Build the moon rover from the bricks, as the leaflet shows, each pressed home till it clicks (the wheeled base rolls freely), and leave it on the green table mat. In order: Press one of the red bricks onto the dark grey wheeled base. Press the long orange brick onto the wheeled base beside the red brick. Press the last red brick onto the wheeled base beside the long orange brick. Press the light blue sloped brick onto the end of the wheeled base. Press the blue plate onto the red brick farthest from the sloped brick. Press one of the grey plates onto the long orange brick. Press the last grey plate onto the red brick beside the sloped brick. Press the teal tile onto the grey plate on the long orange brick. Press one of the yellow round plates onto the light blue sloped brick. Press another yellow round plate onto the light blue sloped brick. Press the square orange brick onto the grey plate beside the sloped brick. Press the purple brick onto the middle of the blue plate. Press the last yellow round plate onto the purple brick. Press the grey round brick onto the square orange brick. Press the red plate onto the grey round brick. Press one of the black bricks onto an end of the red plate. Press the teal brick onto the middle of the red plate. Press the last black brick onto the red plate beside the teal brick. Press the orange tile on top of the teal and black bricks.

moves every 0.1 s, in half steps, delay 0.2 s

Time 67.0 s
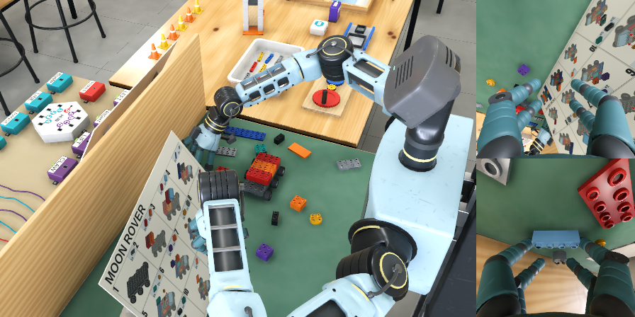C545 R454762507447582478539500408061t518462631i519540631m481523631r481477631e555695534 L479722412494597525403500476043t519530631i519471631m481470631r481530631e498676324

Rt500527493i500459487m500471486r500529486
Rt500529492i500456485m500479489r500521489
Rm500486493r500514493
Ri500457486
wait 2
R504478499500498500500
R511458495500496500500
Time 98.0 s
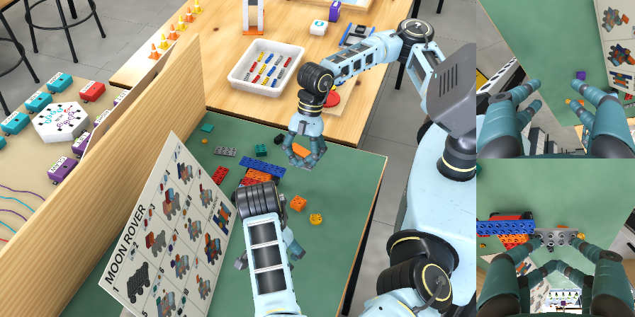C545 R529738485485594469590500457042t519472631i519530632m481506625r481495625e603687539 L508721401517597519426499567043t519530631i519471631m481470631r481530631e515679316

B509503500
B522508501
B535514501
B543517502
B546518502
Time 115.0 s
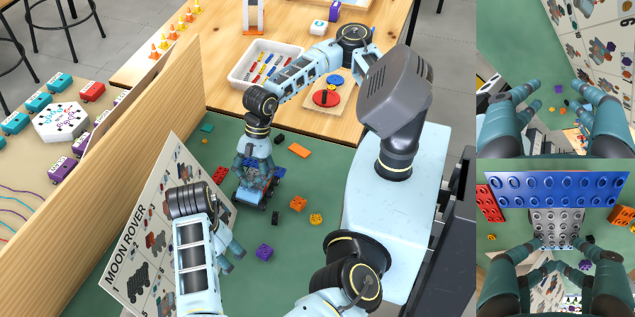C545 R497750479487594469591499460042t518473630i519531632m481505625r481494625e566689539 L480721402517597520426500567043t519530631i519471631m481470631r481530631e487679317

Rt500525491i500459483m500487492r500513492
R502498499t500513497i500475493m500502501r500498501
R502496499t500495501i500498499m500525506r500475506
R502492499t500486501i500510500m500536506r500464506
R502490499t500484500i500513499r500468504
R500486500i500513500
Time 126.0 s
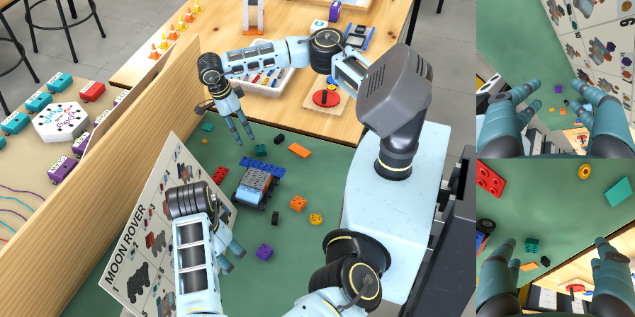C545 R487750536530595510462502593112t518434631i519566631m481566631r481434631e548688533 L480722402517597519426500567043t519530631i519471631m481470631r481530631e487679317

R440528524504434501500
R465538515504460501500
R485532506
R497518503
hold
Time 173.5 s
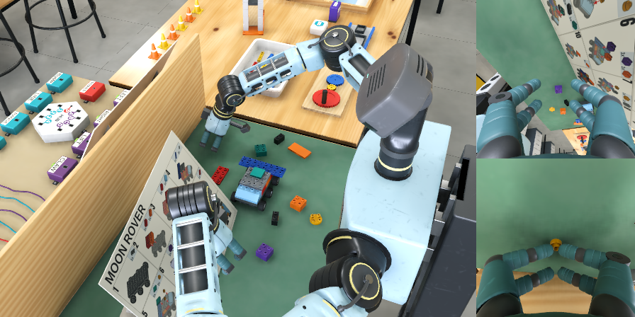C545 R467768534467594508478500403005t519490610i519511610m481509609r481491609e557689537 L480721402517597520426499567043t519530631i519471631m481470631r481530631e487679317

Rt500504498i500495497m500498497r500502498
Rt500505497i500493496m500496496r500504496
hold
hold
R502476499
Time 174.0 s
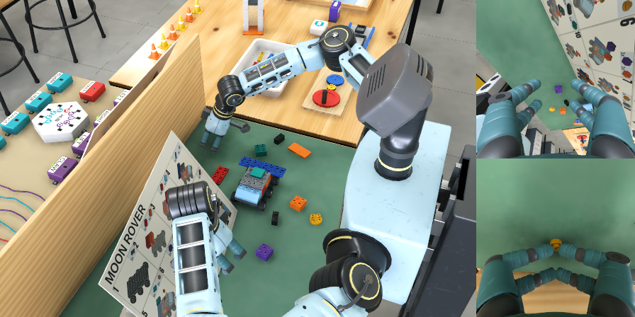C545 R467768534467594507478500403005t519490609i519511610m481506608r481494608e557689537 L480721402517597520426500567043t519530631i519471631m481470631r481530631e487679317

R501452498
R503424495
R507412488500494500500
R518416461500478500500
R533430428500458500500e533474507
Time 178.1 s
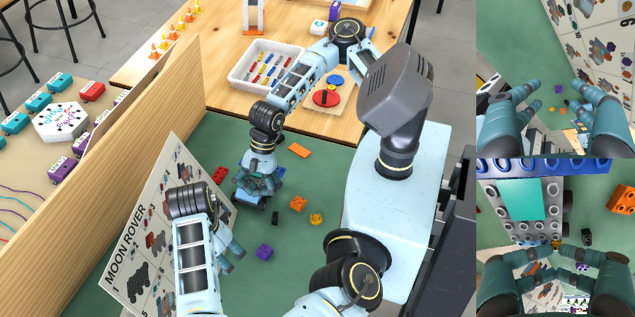C545 R499755470485594469590500457005t519490610i519511610m481506608r481494608e561684538 L480721402517597520426500567043t519530631i519471631m481470631r481530631e487679317

R502504499
R502506499
R502510499
R502510499
R502506499495500504500
R502504501489500505500
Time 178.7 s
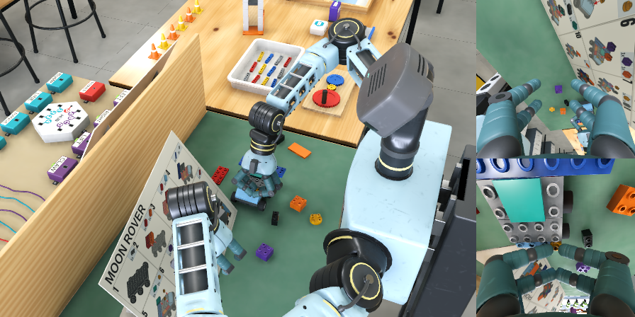C545 R499755470485594469590500457005t519490610i519511610m481506608r481494608e561685538 L480721402517597520426499567043t519530631i519471631m481470631r481530631e487679317

R502504499493500498500
R502506499501500489500
R499508498512500490500
R501508498516500497500
R501506498511500507500
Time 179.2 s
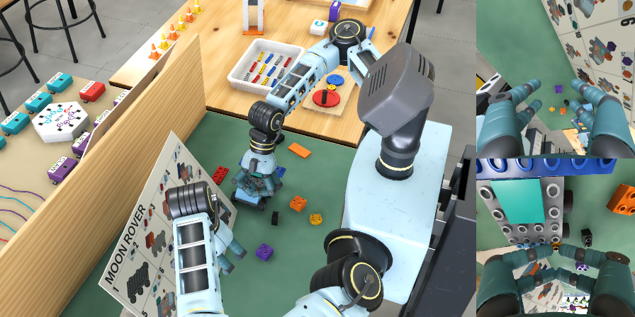C545 R499756470488594469590498457005t519490609i519511610m481506608r481494608e560685537 L480721402517597520426500567043t519530631i519471631m481470631r481530631e487679317

R504504499500500513500
R502504501494500508500
R503504503492500500500
R502502501
R502502499495500497500
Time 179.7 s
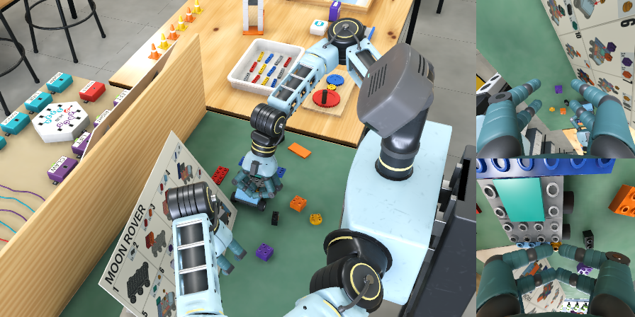C545 R499756469483594472590503457005t519490610i519511609m481506608r481494608e560684537 L480721402517597520426499567043t519530631i519471631m481470631r481530631e487679317

R502500499498500499500
hold
hold
hold
hold
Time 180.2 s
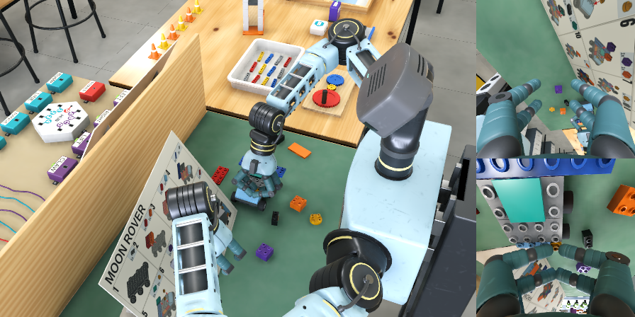C545 R499755470485594470590500457005t519490610i519511609m481506608r481494608e561685538 L480721402517597520426500567043t519530631i519471631m481470631r481530631e487679317

hold
R502500499t500503499i500496498m500498499r500502499
R502498499t500501500i500499500m500499500r500501500e497490497
R502496501t500498500i500502500m500502500r500498500e499492498
R502492499t500495500i500504500m500504500r500496500
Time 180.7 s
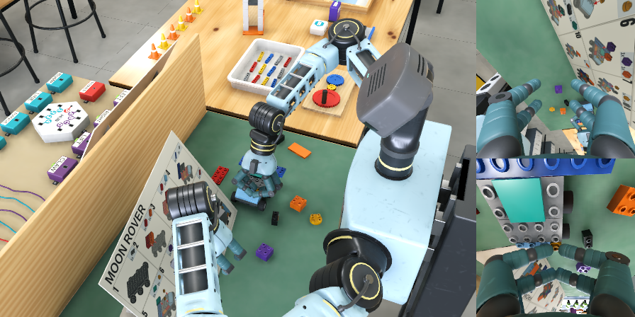C545 R499755470485594470590500457005t519490610i519511610m481506608r481494608e561685538 L480722402517597520426500567043t519530631i519471631m481470631r481530631e487679317

R502490499t500490500i500510500m500511500r500489500
R502484499t500489499i500510499m500513500r500487500
R501470502t500493499m500511500r500489500
R496456507502498499500m500507500r500493500
R479450527502490499500i500501500r500497501
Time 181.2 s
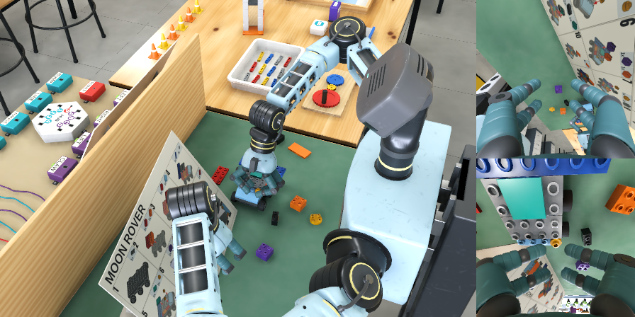C545 R499753470485594469590500457026t519479609i519521609m481519608r481482608e561683538 L480721402517597520426500567043t519530631i519471631m481470631r481530631e487679317

R458454550500480500500r500498501
R437470569500470500500
R422486575498464501500
R408504563500462500500
R398520543500462500500
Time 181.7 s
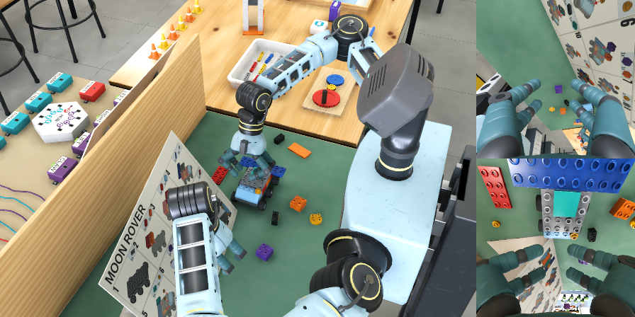C545 R491745478489594468595500468028t519478609i519522609m481522609r481478609e561682537 L480721402517597520426499567043t519530631i519471631m481470631r481530631e487679317

R391534518501464502500
R391546497501468502500e392524438
R400554486501472502500
R414560484501476502500
R442558488501484504500
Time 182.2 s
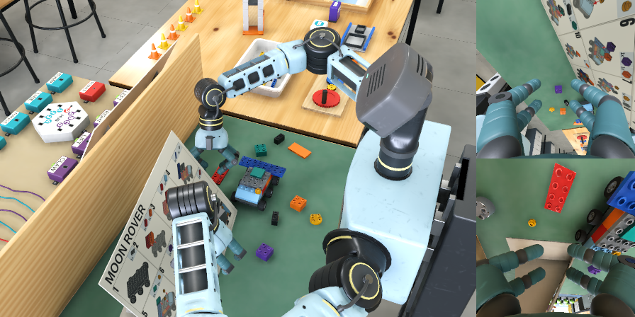C545 R470751485499594465600499494028t519478609i519522609m481522609r481478609e544686530 L480722402517597519426500567043t519530631i519471631m481470631r481530631e487679317

R469552493
R491534497
hold
hold
hold
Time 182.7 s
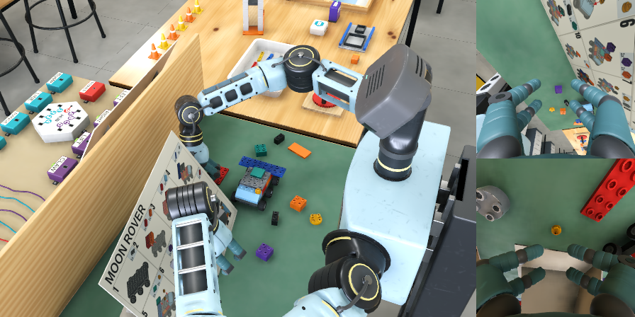C545 R460761483501594465600500503028t519478609i519522609m481522609r481478609e532693520 L480721402517597520426499567043t519530631i519471631m481470631r481530631e487679317

hold
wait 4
R502514501
R505530503
R505540503
R505538503
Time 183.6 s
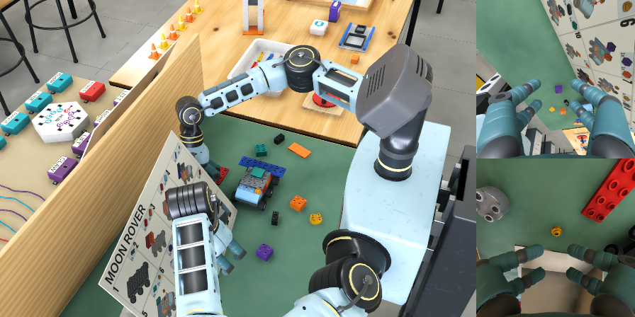C545 R460762483501594466600500503028t519478609i519522609m481522609r481478609e532694520 L480721402517597520426499567043t519530631i519471631m481470631r481530631e487679317

R504524501
hold
R502502501500500500500
R502500501
hold
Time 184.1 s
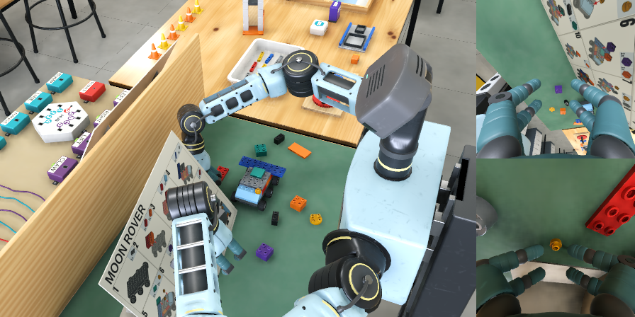C545 R460768483501594466600500503028t519478609i519522609m481522609r481478609e532696520 L480722402517597520426500567043t519530631i519471631m481470631r481530631e487679317

hold
Rt500505500i500495500m500495501r500505500
hold
Rt500505500i500495500r500505500
Rt500505500i500495500m500495500r500505500
Rt500505500i500495500m500495500r500505500
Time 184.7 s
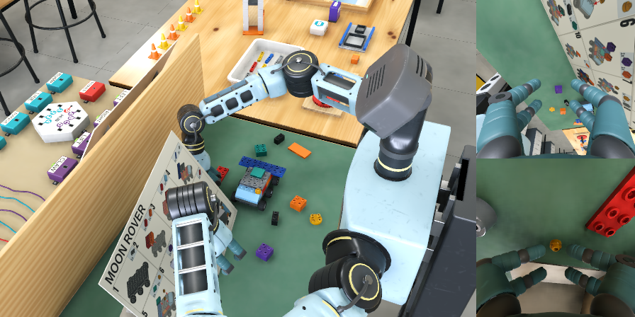C545 R460768483501594466600500503020t519482609i519518609m481518609r481482609e532696520 L480722402517597520426500567043t519530631i519471631m481470631r481530631e487679317

Rt500505500i500495500m500495500r500505500
Rt500505500i500495500m500495500r500505500
Rt500505500i500495500m500495500r500505500
Rt500505500i500495500m500495500r500505500
Rt500500499i500500499m500495500r500505500
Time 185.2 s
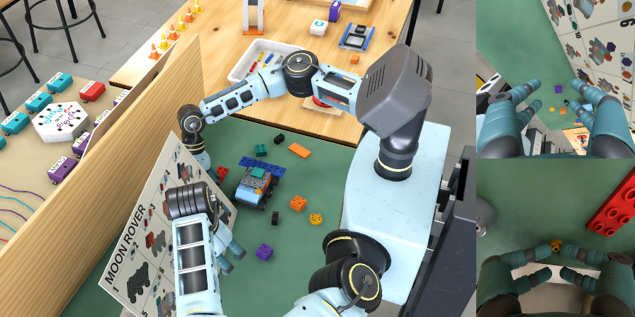C545 R460768483501594466600500503006t519489609i519512609m481512609r481488609e532696520 L480722402517597520426500567043t519530631i519471631m481470631r481530631e487679317

Rt500500499i500500499m500495500r500505500
Rt500503498i500497498m500499499r500501499
Rt500504498i500494497m500497497r500502497
Rt500505497i500493496m500496495r500504495
Rr500504496
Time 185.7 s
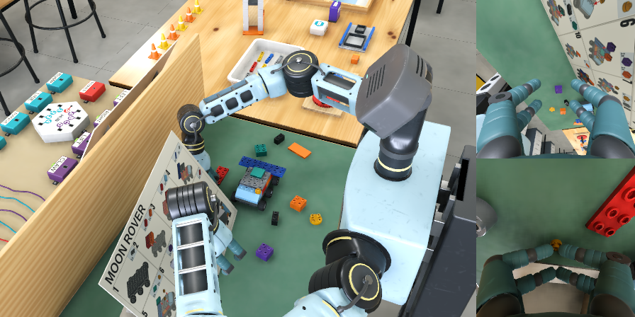C545 R460768483501594466600500503005t519490610i519511610m481506608r481494608e531696520 L480722402517597520426500567043t519530631i519471631m481470631r481530631e487679317

Rm500497497
Rr500503498
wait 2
R506478498
R512454499500502500500
R534430501500508500500
R559418501500514500500
R582416503500520500500
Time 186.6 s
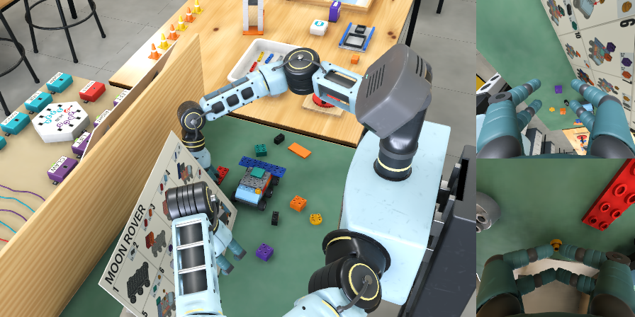C545 R461764483501594466600500502005t519490609i519512610m481506607r481494607e532695521 L480722402517597520426500567043t519530631i519471631m481470631r481530631e487679317

R598416500499524498500
R606422492499530498500
R605434482499538498500e592460544
R587470462498546499500e569470528
R564508448497550497500e537484514
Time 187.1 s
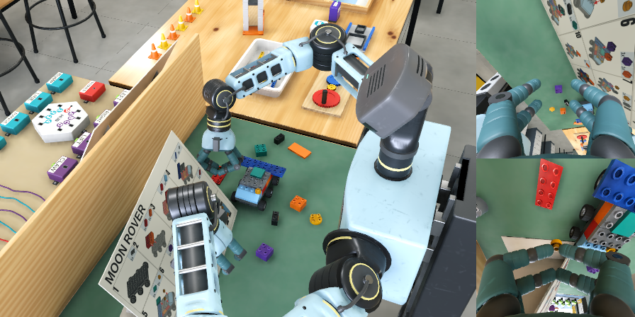C545 R478747483494594467599501485005t519490609i519512610m481506607r481494607e548685532 L480721402517597520426500567043t519530631i519471631m481470631r481530631e487679317

R536536452497538497500
R516542470
R505532488499508498500
R503516497
hold
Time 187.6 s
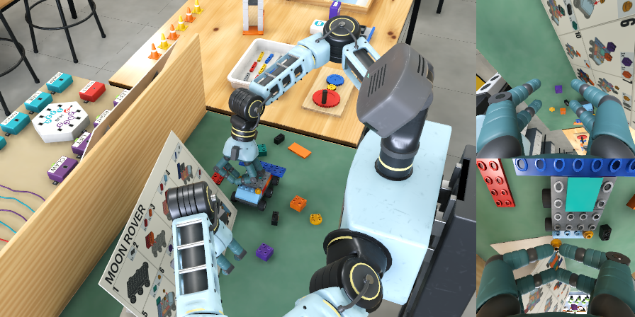C545 R488750475486594469592500460005t519490609i519512610m481506607r481494607e556682536 L480722402517597520426500567043t519530631i519471631m481470631r481530631e487679317

hold
hold
hold
hold
hold
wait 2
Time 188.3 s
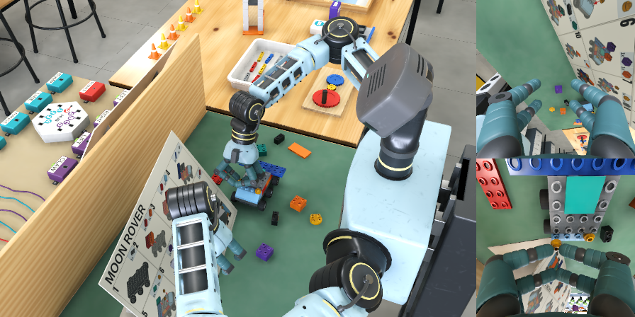C545 R488751475487594469591499459005t519490609i519512610m481506607r481494607e556682535 L480722402517597520426500567043t519530631i519471631m481470631r481530631e487679317

hold
R502502499
R502504499
R502510499
R502514501
R502514501
R502510499
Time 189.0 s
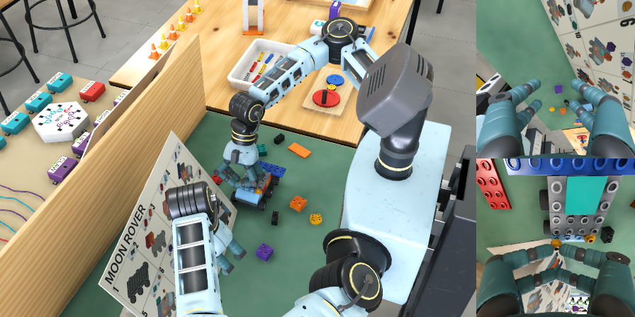C545 R488752475487594469591499459005t519490609i519512610m481506607r481494607e556683535 L480721402517597520426500567043t519530631i519471631m481470631r481530631e487679317

R502506499
R502506499
hold
R502504499
hold
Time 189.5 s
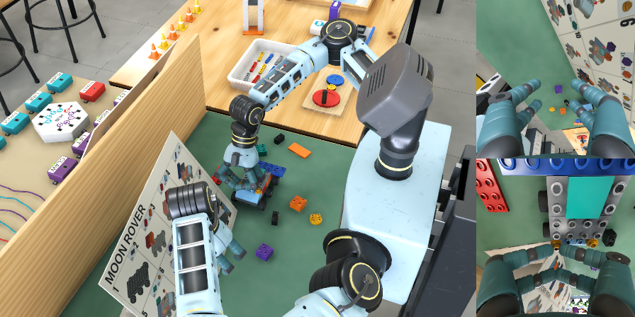C545 R488754475487594469591499459005t519490609i519512610m481506607r481494607e555684535 L480721402517597520426500567043t519530631i519471631m481470631r481530631e487679317

R502502499t500504498i500492495
hold
hold
R502504499
R502506499
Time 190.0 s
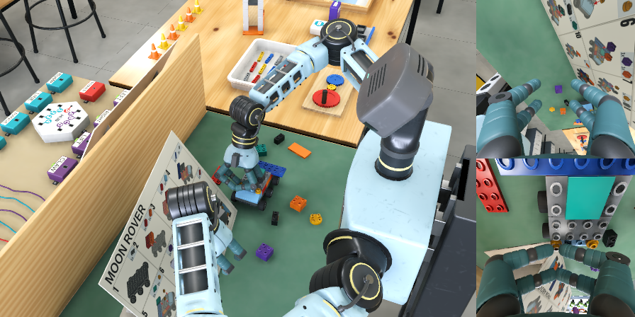C545 R488755475487594469591500459005t519490610i519511610m481506607r481494607e555684535 L480721402517597520426500567043t519530631i519471631m481470631r481530631e487679317

R502508499
R502508499498500501500
R502506499493500504500
R502504501489500505500
R502506501493500498500
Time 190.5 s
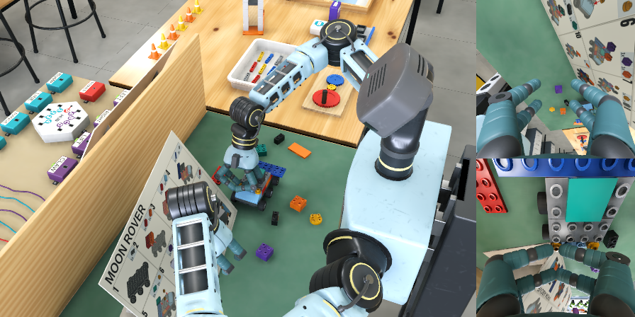C545 R488755475486594469591500459005t519490610i519511610m481506607r481494607e555684535 L480721402517597520426499567043t519530631i519471631m481470631r481530631e487679317

R500508500501500489500
R499508498512500490500
R501508498518500497500
R501506498511500507500
R504504501500500515500
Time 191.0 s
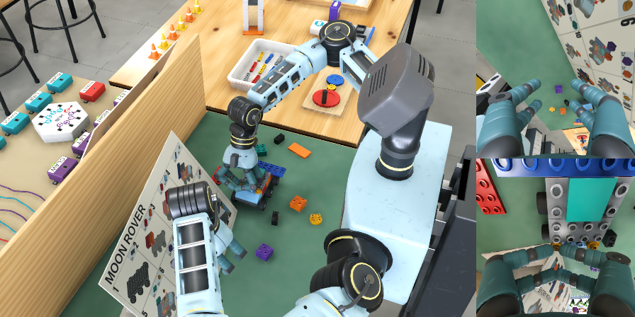C545 R488756475489595469591497459005t519490609i519512610m481506607r481494607e554685535 L480721402517597520426499567043t519530631i519471631m481470631r481530631e487679317

R502504501492500509500
R503504503492498500500
hold
R502502499497500497500
hold
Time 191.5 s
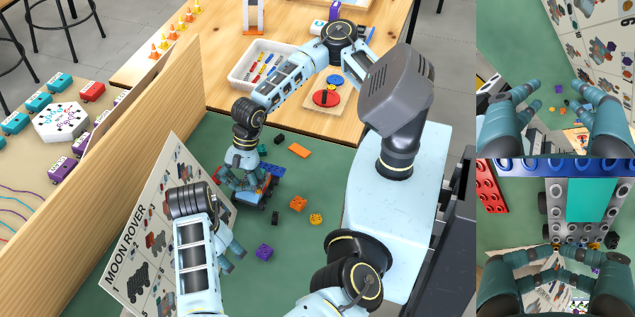C545 R488756475485594470591501459005t519490610i519511609m481506607r481494607e555684535 L480721402517597520426499567043t519530631i519471631m481470631r481530631e487679317

R502500499
hold
hold
hold
R502504499509498495500
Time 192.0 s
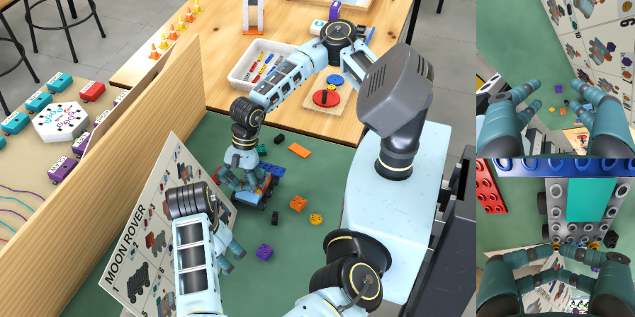C545 R488755475486594469591500459005t519490610i519511610m481506607r481494607e555684535 L480722402517597520426500567043t519530631i519471631m481470631r481530631e487679317

R499508498519498492500
R499510498519498492500
R499510498
R502510499498500501500
R502508501490500503500
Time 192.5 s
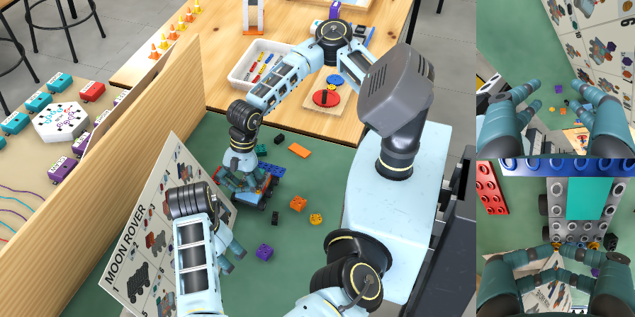C545 R488756475490597477592500460005t519490610i519511609m481506607r481494607e552683534 L480721402517597520426499567043t519530631i519471631m481470631r481530631e487679317

R502508501493500498500
R502510501502500491500
R502512499512500490500
R501512498516500497500e474484483
R501510498509500508500
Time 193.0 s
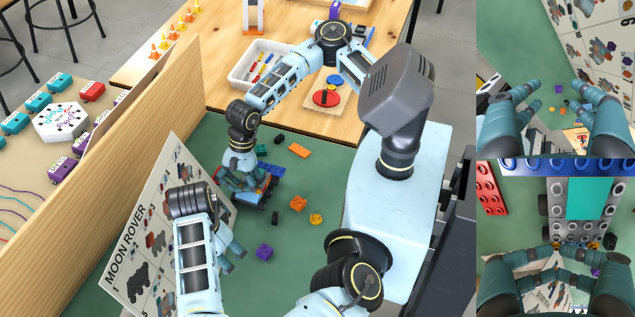C545 R488756475492597476591498460005t519490609i519512609m481506607r481494607e551683533 L480721402517597520426499567043t519530631i519471631m481470631r481530631e487679317

R504508499500500515500
R503506503492500509500
R503508503492500500500
R502506501493500496500
R502504499
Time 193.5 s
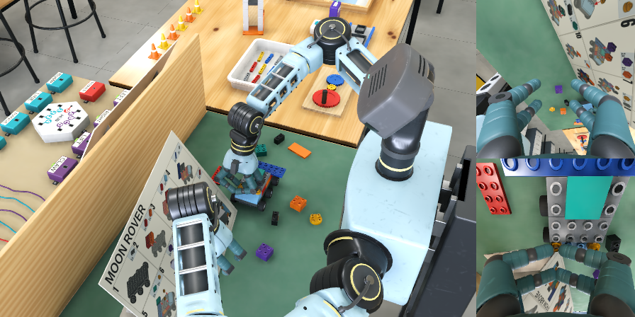C545 R488756475488597480591503459005t519490609i519511609m481506607r481494607e551681533 L480721402517597520426499567043t519530631i519471631m481470631r481530631e487679317

R502502499
hold
hold
hold
hold
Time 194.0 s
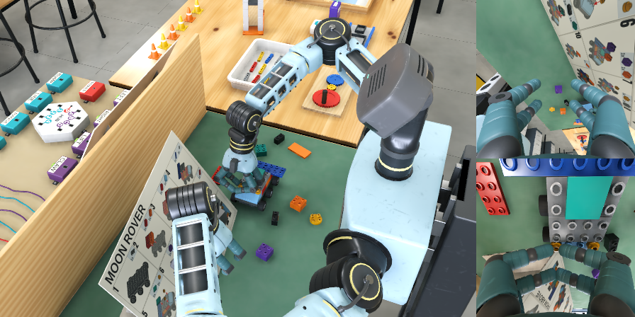C545 R488756475490597478591500459005t519490609i519512609m481506607r481494607e551681533 L480722402517597520426500567043t519530631i519471631m481470631r481530631e487679317

Ri500493496
R502500499t500502499i500497498m500499499r500501499
R502498499500500500500t500499500i500501500m500501500r500499500
R502496499t500497500i500503500m500502500r500497500
R502492499t500495500i500505500m500504500r500496500
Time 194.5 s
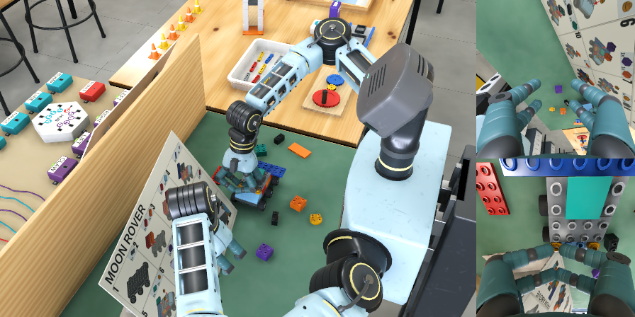C545 R488756475490597478591500459005t519490609i519512609m481507608r481493607e551681533 L480722402517597520426500567043t519530631i519471631m481470631r481530631e487679317

R502490499t500493500i500508500m500509500r500491500
R502484499i500504500m500509501r500491501
R504468499500498500500m500507501
R512452499500492500500m500504501r500496501
R534442494500472500500
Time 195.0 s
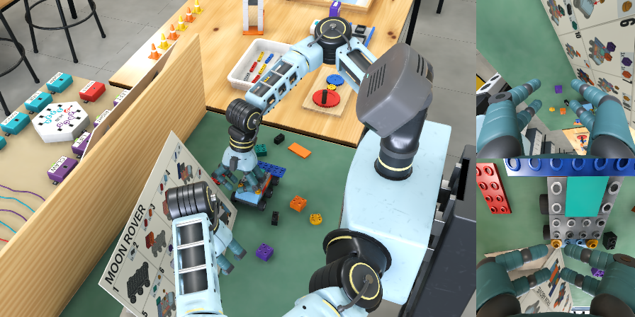C545 R488754475490597478591500459019t519483609i519518609m481515608r481485608e551681533 L480721402517597520426500567043t519530631i519471631m481470631r481530631e487679317

R561444488500448500500
R583454486500428500500
R592468485499422498500
R574494489499438498500
R548516492499458498500
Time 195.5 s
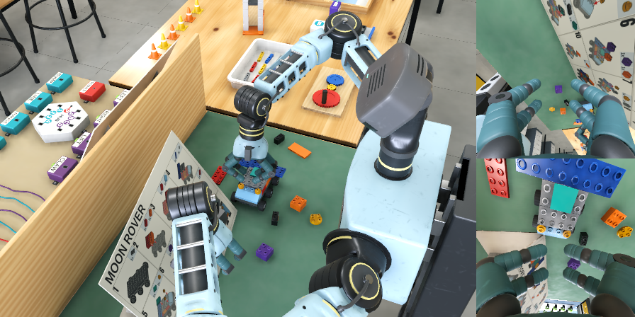C545 R498744473496597476599501488019t519482609i519518609m481518609r481482609e556678535 L480721402517597520426500567043t519530631i519471631m481470631r481530631e487679317

R524522497499478498500
hold
hold
R504500499
hold
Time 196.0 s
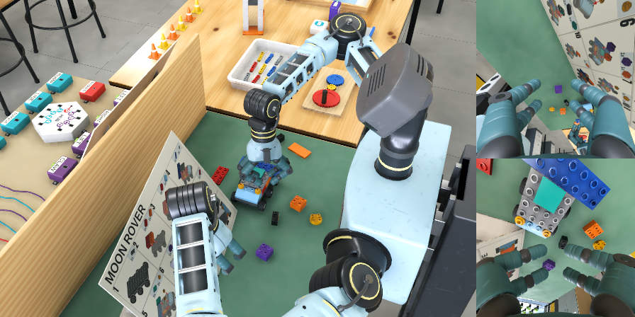C545 R506745472503597476599500513019t519482609i519518609m481518609r481482609e560680536 L480722402517597520426500567043t519530631i519471631m481470631r481530631e487679317

hold
Rt500498502i500502502m500502503r500498503
Rt500488513i500512513m500512514r500488514
Rt500473521i500529522m500529522r500471522
Rt500462519i500541519m500541519r500459519
Rt500464509i500536510m500536510r500464510
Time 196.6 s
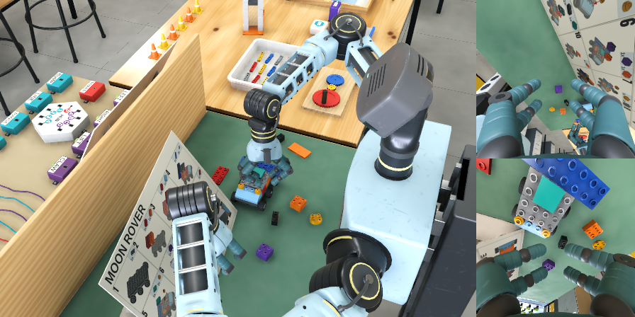C545 R506745471503597476599500512032t519475618i519524617m481524617r481476617e560680536 L480721402517597520426500567043t519530631i519471631m481470631r481530631e487679317

Rt500478501i500521502m500521502r500479502
Rt500490499i500511499m500511499r500489499
hold
hold
R520500498498484501500t500512500i500488500m500488500r500512500e506496500
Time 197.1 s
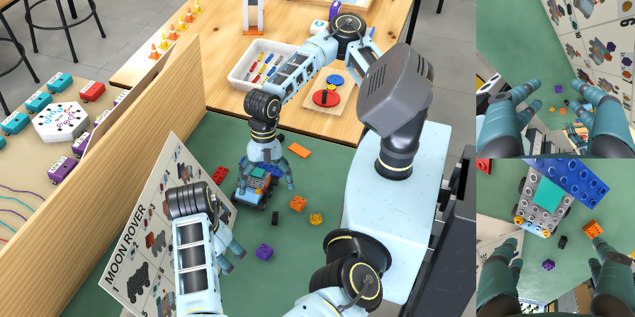C545 R506745471503597476599500512112t519435631i519563631m481563632r481437631e560680536 L480721402517597520426500567043t519530631i519471631m481470631r481530631e487679317

R539500497496466499500m500488500
R566498497493442498500t500510499i500488500m500489500r500512500
R584498496491424497500t500510499i500489499m500490499r500511499
R595498497490412495500t500511500i500489500m500489500r500511500
R595502497489410493500t500512500i500489500m500489500r500512500
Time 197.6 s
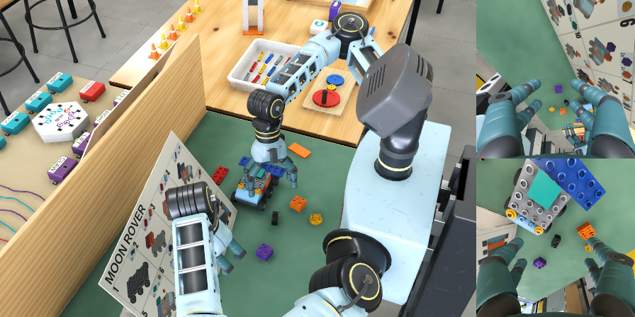C545 R513745471508596475594500533090t519446631i519553631m481553631r481447631e563681538 L480722402517597520426500567043t519530631i519471631m481470631r481530631e487679317

R580522497491424492500t500512500i500488500m500488500r500512500
R562544498494442493500t500502500i500496500m500496500r500504500
R537556499496466495500t500506500i500490500m500490500r500510500e489514499
R518554499t500501500i500499500m500499500r500502500e484512496
R506536500t500505499i500494499m500494499r500506499e489508497
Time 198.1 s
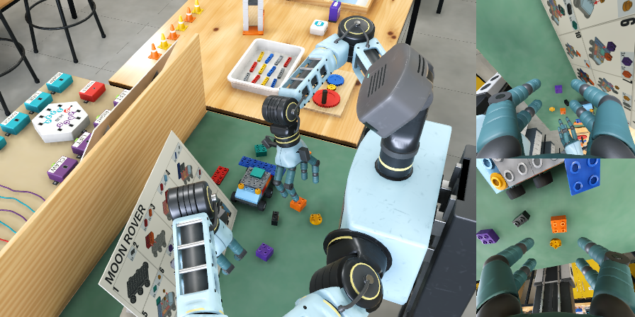C545 R529748471524594478566501575062t519461631i519539631m481540631r481461631e566685539 L480721402517597520426499567043t519530631i519471631m481470631r481530631e487679317

Rt500501500i500499500m500499500r500500499
Rt500501500i500500499r500499500
Ri500501500
hold
hold
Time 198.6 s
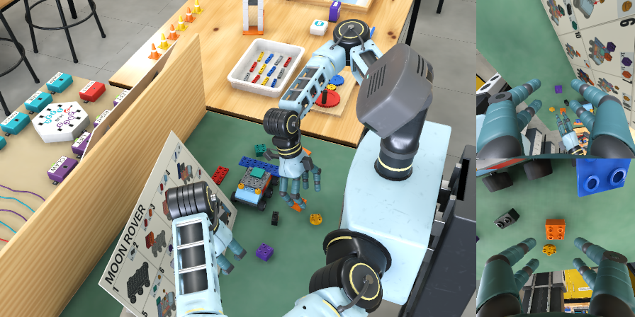C545 R531756471527594479560500580056t519464631i519536631m481536631r481464631e564686539 L480721402517597520426500567043t519530631i519471631m481470631r481530631e487679317

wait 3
R504514499t500505500i500495500m500495500r500505500
R505530496502500499500
R505540496t500505500i500495500m500495500r500505500
R503536497t500502500
R502524499t500505499i500492499m500492498r500508499
Rt500502500i500497500m500496500r500503500
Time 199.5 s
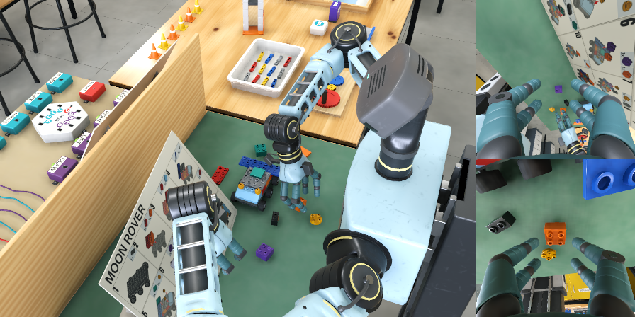C545 R531761470528594480560499580046t519469631i519531631m481531631r481469631e562688538 L480722402517597520426500567043t519530631i519471631m481470631r481530631e487679317

Rt500506499i500492499m500492499r500508499
Rt500499501i500502501m500503501r500498501
Rr500497500
hold
Rt500512500i500488500m500488500r500512500
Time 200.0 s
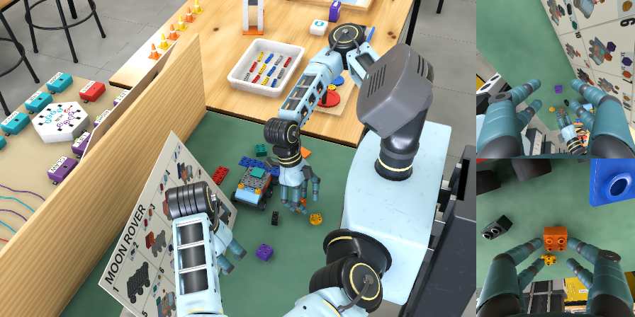C545 R531762470528594480560500580037t519473631i519526631m481526631r481473631e562689538 L480721402517597520426500567043t519530631i519471631m481470631r481530631e487679317

Ri500488500m500487500r500512500
Rt500512499i500488499m500487499r500512500
Rt500500499i500500499r500505500
Rt500507498i500490497m500494498r500506498
Rt500516494i500476491m500482492r500518492
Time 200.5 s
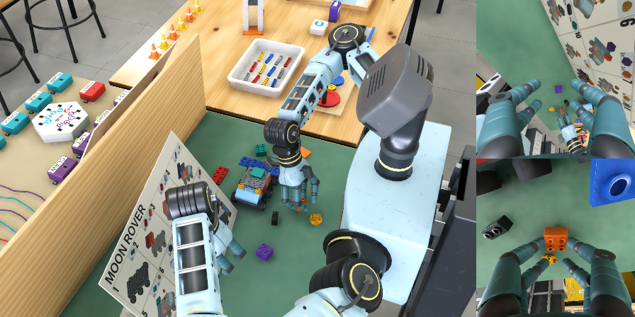C545 R531762470528594480560500580028t519479632i519523632m481516631r481483631e562689538 L480722402517597520426500567043t519530631i519471631m481470631r481530631e487679317

Rt500525490i500464483m500471484r500529484
Rt500526488i500461479m500472483r500528483
Rt500526488i500460478m500478486r500521486
Rm500479486r500521487
hold
